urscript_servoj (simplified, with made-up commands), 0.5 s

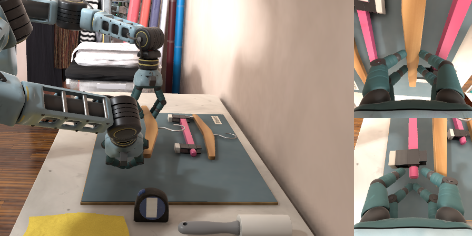R joints 110 124 -135 123 -68 55 -170, 312 -324 73, 32 65 -69, 91 -42 3, 29, tips 19 -22 131, 19 23 131, -19 5 131, -19 -6 131. L joints 84 -4 -96 62 -91 81 -132, 485 -85 96, -1 -3 -100, -95 31 0, 21, tips 19 18 131, 19 -19 131, -19 -17 130, -19 16 131. Torso joints 641. Base. Camera -71 -1202 491, 48 82 -31, 87 -49 5
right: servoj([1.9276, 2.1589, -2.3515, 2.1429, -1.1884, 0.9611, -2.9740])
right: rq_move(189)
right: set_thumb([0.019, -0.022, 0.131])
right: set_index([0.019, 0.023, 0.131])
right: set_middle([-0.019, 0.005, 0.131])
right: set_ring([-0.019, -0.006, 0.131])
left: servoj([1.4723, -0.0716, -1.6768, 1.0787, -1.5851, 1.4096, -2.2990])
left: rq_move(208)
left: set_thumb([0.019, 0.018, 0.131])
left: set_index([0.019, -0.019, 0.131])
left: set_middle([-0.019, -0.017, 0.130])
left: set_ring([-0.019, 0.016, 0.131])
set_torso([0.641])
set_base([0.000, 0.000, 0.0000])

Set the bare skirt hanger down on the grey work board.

right: servoj([1.8610, 2.1885, -2.3325, 2.1723, -1.2569, 0.9523, -2.9620])
right: set_thumb([0.019, -0.022, 0.132])
right: set_index([0.019, 0.022, 0.130])
right: set_middle([-0.019, -0.008, 0.124])
right: set_ring([-0.019, 0.007, 0.124])
left: servoj([1.4311, -0.0701, -1.7124, 1.1319, -1.6172, 1.3657, -2.2401])
left: rq_move(242)
left: set_thumb([0.019, -0.009, 0.118])
left: set_index([0.019, 0.022, 0.103])
left: set_middle([-0.019, 0.022, 0.104])
left: set_ring([-0.019, -0.024, 0.102])
set_base([0.000, 0.000, 0.0005])
